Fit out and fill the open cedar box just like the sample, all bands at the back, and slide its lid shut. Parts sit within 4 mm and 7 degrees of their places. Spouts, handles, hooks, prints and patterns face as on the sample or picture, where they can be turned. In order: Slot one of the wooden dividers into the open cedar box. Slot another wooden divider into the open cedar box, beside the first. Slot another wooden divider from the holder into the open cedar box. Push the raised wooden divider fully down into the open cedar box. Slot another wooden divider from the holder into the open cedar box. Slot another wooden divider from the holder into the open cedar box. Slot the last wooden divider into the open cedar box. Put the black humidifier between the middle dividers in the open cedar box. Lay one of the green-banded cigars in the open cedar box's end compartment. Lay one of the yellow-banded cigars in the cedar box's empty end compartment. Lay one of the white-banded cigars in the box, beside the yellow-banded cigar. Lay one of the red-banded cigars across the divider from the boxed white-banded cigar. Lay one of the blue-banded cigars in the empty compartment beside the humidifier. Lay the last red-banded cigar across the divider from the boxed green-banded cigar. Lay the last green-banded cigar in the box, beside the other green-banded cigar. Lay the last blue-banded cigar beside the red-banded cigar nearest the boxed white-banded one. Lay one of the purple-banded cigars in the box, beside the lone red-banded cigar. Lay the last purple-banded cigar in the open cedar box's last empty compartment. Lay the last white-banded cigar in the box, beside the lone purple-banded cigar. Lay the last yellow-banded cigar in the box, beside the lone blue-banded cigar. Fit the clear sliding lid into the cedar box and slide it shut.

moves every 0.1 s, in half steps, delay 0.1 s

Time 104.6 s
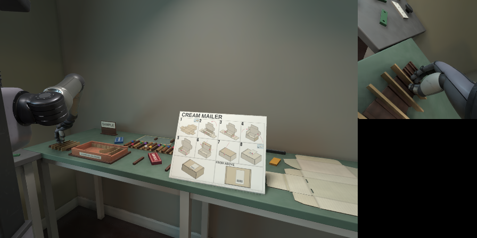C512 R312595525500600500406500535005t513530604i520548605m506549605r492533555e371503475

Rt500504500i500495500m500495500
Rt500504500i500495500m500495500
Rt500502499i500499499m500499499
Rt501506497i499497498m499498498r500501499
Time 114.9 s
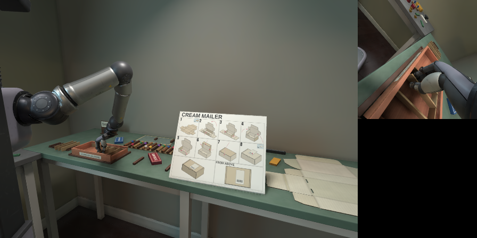C512 R393594485500600500406500535000t512533604i520546605m505545605r492533549e438491441

hold
hold
R497504499506500498500r499501499
R497508499509500496500
R499512498511500496500
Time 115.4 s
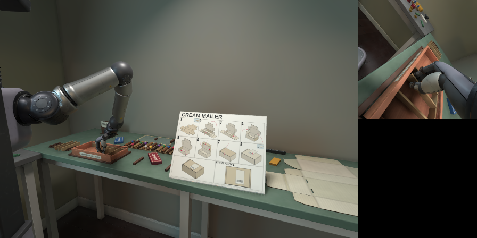C512 R393595485501600502406500535000t512533604i520546605m505545605r492535547e439492441

R499512498511500496500t500507498i500497499m500496498r500501500
R499510498509500496500t500502499i500499499m500499499r501500500
Rt500499500i500501500m500501500
Rt500498500i500502500m500502500r500499500
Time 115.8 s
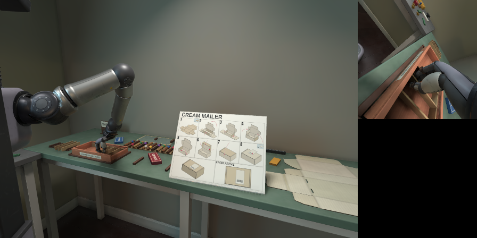C512 R394597485503600508406500535001t512533605i520546605m505546605r492536547e441494440

Rt500497500i500503500m500503500
hold
Ri500501500m500502500r500500502
Rt501499500r500499505
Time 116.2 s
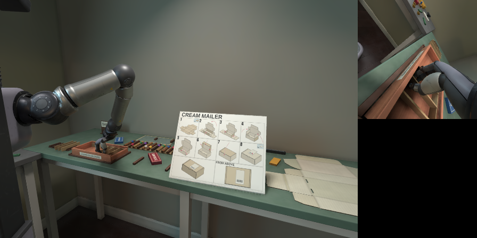C512 R394597485503600508406500535006t512530604i520549605m505548605r491535547e441494440

Rr500498505
R498496501i500501500r500499505
R498492501r500500504
R497484499
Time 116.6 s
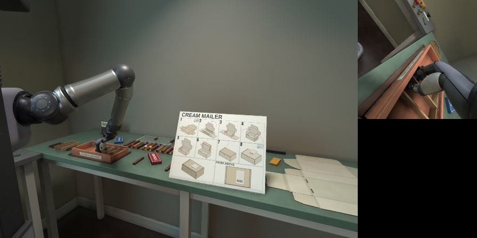C512 R394597485503600508406500535007t512529605i520549605m505549605r491533552e441494440

R497474499
R497460499
R499448498
R483442506t500498500i500501500m500502500
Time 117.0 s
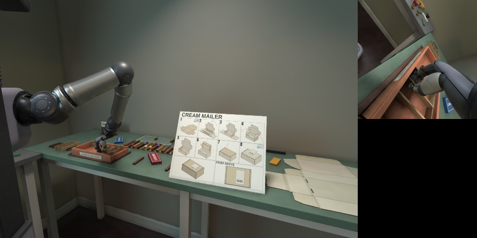C512 R393593485503600508406500535008t513529604i520550605m505549605r491534555e440491438

R455438521
R422448538498502501500
R396468552496500501500
R380486560496500501500
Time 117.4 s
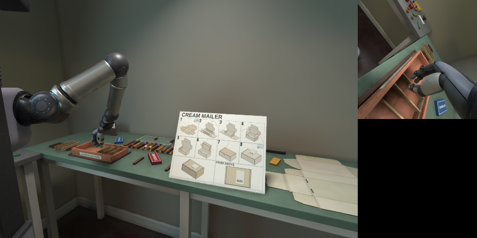C512 R386583489503600508406500535011t512527604i520551605m505551605r491534555e432482442

R372496563494500502500
R368498563
R365500561497500503500
R366500563497500503500
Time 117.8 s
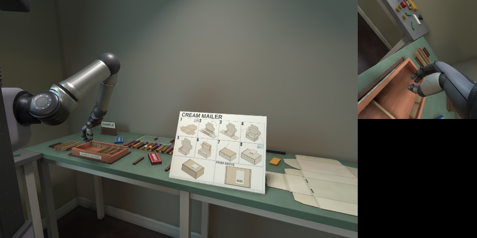C512 R368582498503600505406501535011t512527605i520551605m505551605r491534555e421482453

R366500563497500503500
R366498563497500503500
R366498563497502503500e379520548
R369506562497500503500e379530541
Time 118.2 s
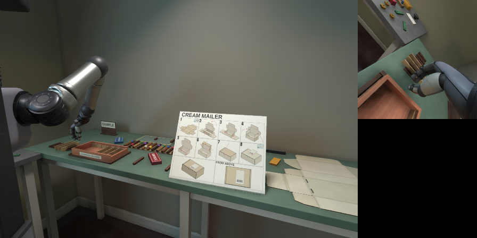C512 R346582509502600502406501535011t512527605i520551605m505551605r491534555e402484465

R376518557497500503500
R394528548
R420534537
R451530523
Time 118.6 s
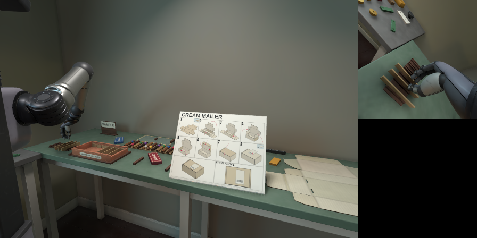C512 R325585519501600500406501535011t512527605i520551605m505551605r491534555e383491472

R476518509
hold
R497500499
hold
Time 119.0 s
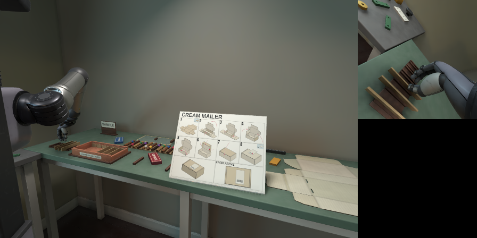C512 R319589522500600500406500535011t512527605i520551605m505551605r491534555e377496474

hold
R500512500
R501526502500502500500
R501536502
R500536500t500505500i500497500m500496500
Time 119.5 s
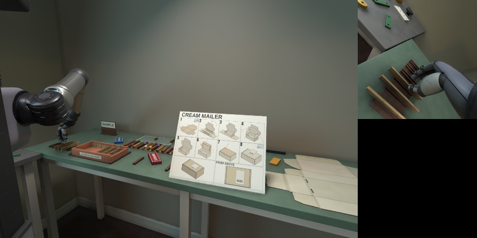C512 R319591522500600500407500536011t512527605i520551605m505551605r491534555e377499475

R500526500i500496500m500495500
R499516498t500505500m500495500
Rt500505500i500496500m500495500
R499504498t500505500i500496500m500495500
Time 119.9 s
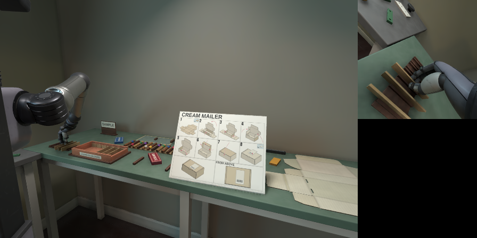C512 R319596523500600500407500536003t512532605i520547605m505547605r491534555e377501476

R499502498t500500499i500496501m500501500
Rt501504499i499500500m500498499
Rt501509497i499498498m500497498r500500499
Rt501513496i498496497m500494498r500500497
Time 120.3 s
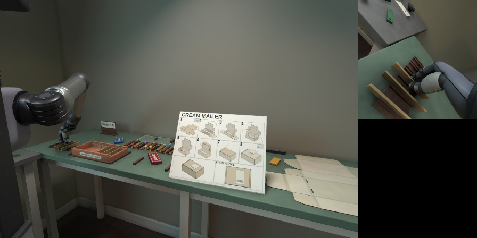C512 R319596523500600500407500536001t512532605i520545607m505546605r491534555e377502476

R499500498t501512496i499496497
R499496498t501511496
R499490498m499495497r500500498
R499482498m499494497r500500498
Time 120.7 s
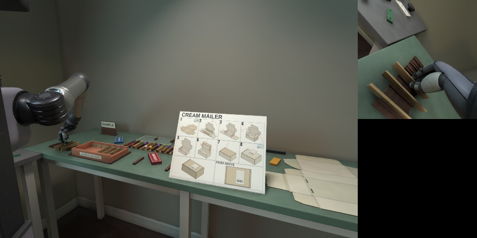C512 R319596523500600500407500536000t512534605i520546605m506545606r491534552e377501476

R499470498
R499454498t501510497r500500498
R509440495
R529428485
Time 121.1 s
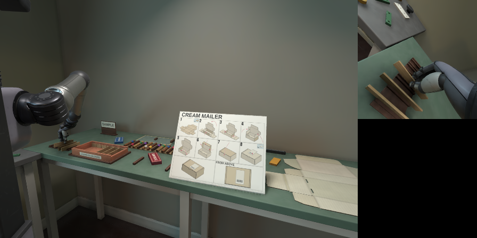C512 R319591523500600500407500536000t513534605i520546605m506546606r491534550e377496474

R561434475i499495498r500501498
R593456463
R615480454
R625494451
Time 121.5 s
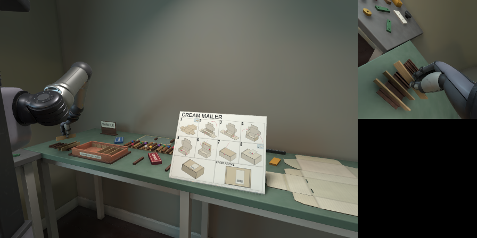C512 R327582520500600501407500536000t513534605i520546605m506546606r491535548e385488471

R627498450r500501499
R628498448
R628498448e599484450
R628498448499498498500
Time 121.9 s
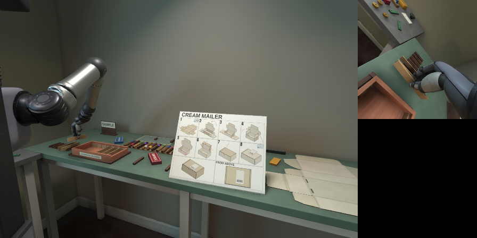C512 R349581512500600501407500536000t513534605i520546605m506546606r491536547e405485465

R624502449
R618508451
R602514458
R580518468
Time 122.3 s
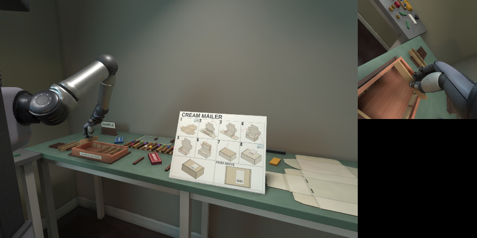C512 R371581503500600501407500536000t513534605i520546605m506546606r491536547e420483455

R552516478
R526510488
hold
hold
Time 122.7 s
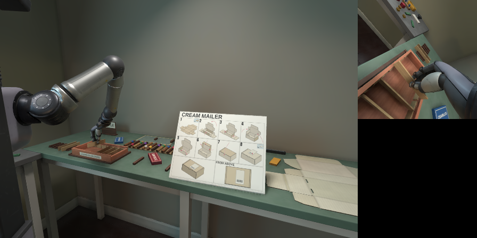C512 R381584499500600500406500535000t513534605i520546605m506546606r491536547e428485450

hold
R501504504502496506500
R505508507506492511500
R507514506504492511500
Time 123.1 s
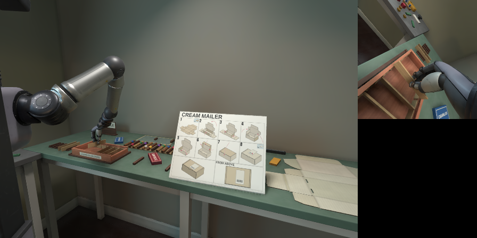C512 R382585499499600501406499534000t513534605i520546605m506546606r491536547e428485450

R504514505501496508500
R501510504
R497506503500500500500
R498510501504500499500
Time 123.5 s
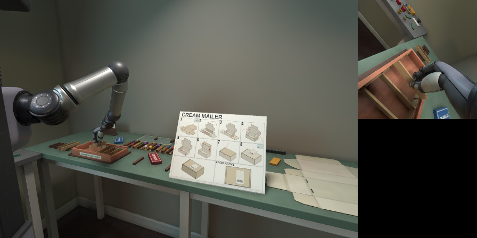C512 R383587500494600502405494532000t513534605i520546605m506546606r491536547e432491450

R499514498506500498500
R499514496507500497500
R497512497509500496500
R497514497
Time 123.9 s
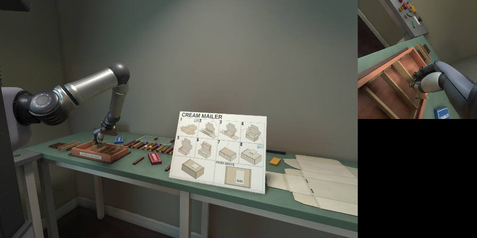C512 R383589500496600506405494532000t513534605i520546605m506545606r491536547e433492450

R497514497506500498500
R499510498
hold
hold
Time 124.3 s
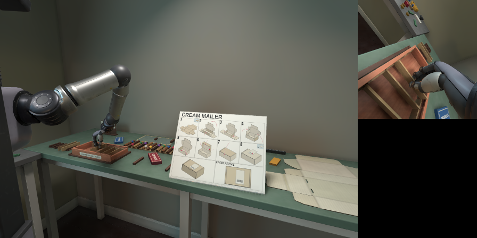C512 R383591500496600508405494532000t513534605i520546605m506545606r491536547e434494450

hold
R497506499504500499500
R497514497506500498500
R497520497
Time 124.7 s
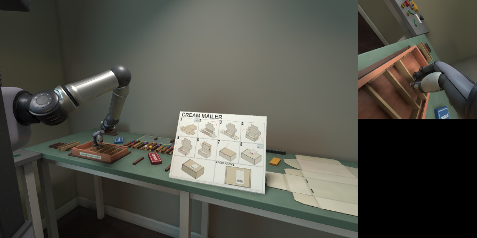C512 R383592500497599510405494531000t513534605i520546605m506545606r491536547e435495450

R499520496t500507498i499496499m499495498
R499516498t500502499i500499499m500498499
Rt500499500i500501500m500501500
Rt500498500i500502500m500502500
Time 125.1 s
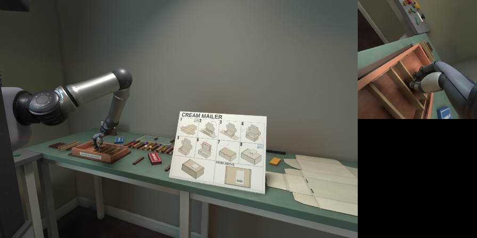C512 R382595500497599510405494531000t513533605i520547605m506546606r491536547e435497451

Rt500497500i500503500m500503500
Rt500496500i500503500m500503500
R497500499t500497500
Rt500498500i499500500r500499503
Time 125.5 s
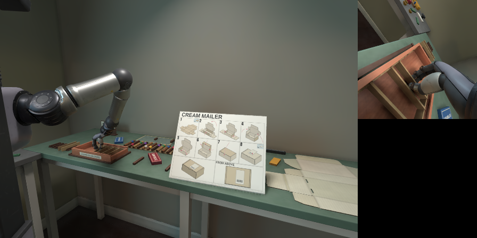C512 R383595500497599511405494531008t513530605i520550605m506550606r491536547e435498451

Ri500499500r500498505
R498496501i500499500r500498506
R500492500m500500499r500499505
R500482500r500500504
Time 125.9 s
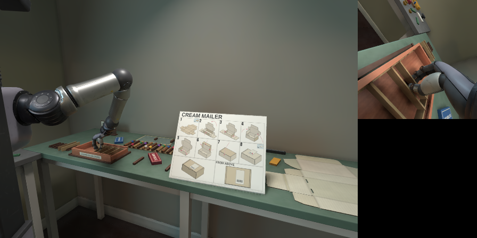C512 R383595500497599511405494531008t513529605i520550605m506550606r492533553e435497451

R499466498
R490448502t500498500i500501500m500501500
R474430505499500498500
R447432518497500499500
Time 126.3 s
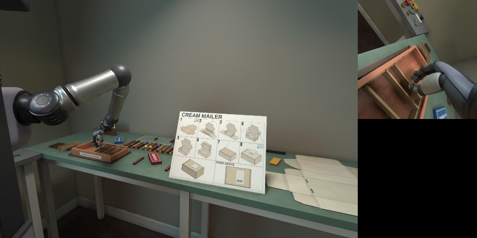C512 R382589500497599511405494531009t512528605i520550605m506550605r491534555e435494449

R417454529495502498500i500501500
R391478539493502498500
R379494541493504498500
R373498543494504500500
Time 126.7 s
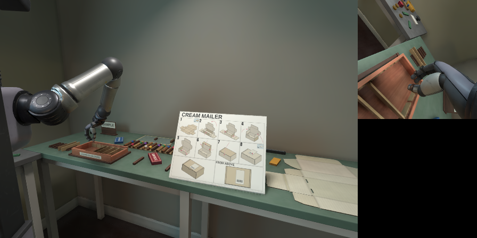C512 R369582505499600508405497532011t512527605i520551605m506551605r491534555e425486454

R372498542494504500500
R372500542494502500500e386504554
R372500542494502500500
R376508540494502500500
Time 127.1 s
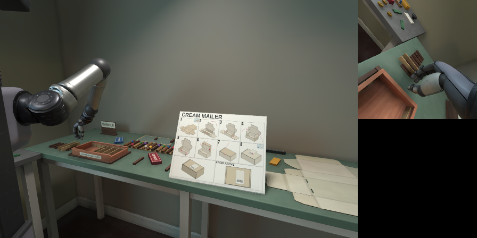C512 R348582513500600503406499534011t512527605i520551605m506551605r491534555e407486465

R386520537496502500500
R404530530
R429534520498502501500
R456526512
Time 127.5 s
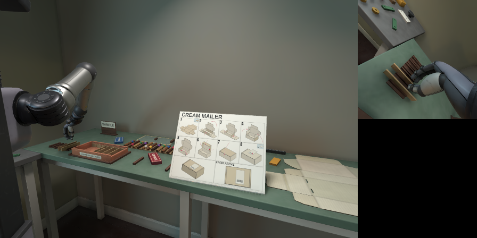C512 R328586519500600500406500535011t512527605i520551605m506551605r491534555e386492472

R479516506
hold
hold
hold
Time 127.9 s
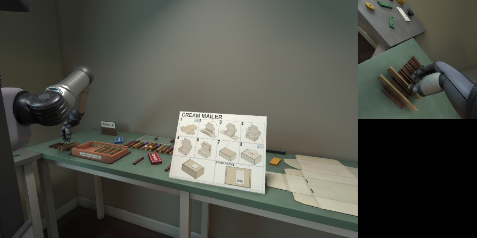C512 R326589520500600500407500536011t512527605i520551605m506551605r491534555e383494473

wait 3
R500498496
hold
hold
R499498498
hold
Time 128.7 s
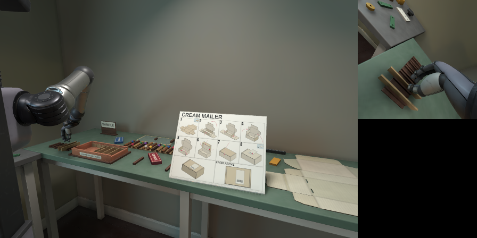C512 R326589520500600500407500536011t512527605i520551605m506551605r491534555e384494473

hold
R497512499
R495526498
R495536498
R497538499t500505500i500495500m500496500
R499528498t500506500m500495500
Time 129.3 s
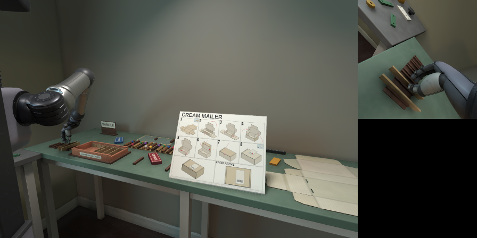C512 R325593520500600500407500536011t512527605i520551605m506551605r491534555e384498475

R501518497t500506500i500494500m500495500
Rt500506500i500494500m500495500
Rt500503499i499497499m500499499
Rt501506497i499498498m499498498r500500499
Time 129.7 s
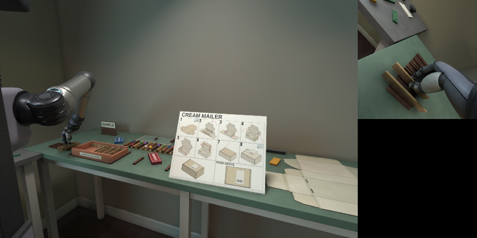C512 R325596520500600500407500536001t512532605i521546606m506546606r491534555e384500476

Rt501511495i498496497m499497497r500500497
Rm499496498
Ri499495498m500496499
Rt501509497r500500498
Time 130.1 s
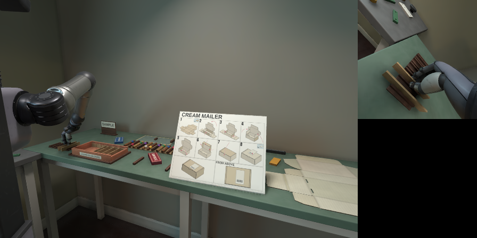C512 R325596520500600500407500536000t512534604i520546605m505546604r491534553e384500476

R497496499r500500498
R497490499r500500498
R499482498
R499470498r500501498
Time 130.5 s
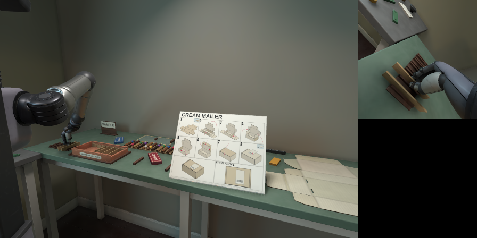C512 R325595520500600500407500536000t512533604i520545605m506546605r492534550e384499475

R499458498
R507442495
R522428490r500501498
R550432479
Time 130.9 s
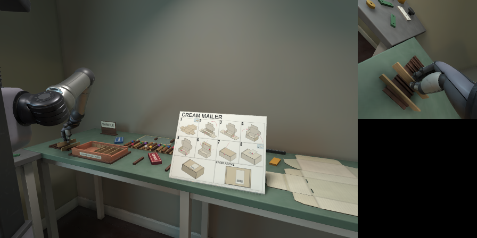C512 R326588520500600500407500536000t512533604i520545605m506546605r491535549e385492472

R580452468
R606478458
R617492454
R621498452e596480460
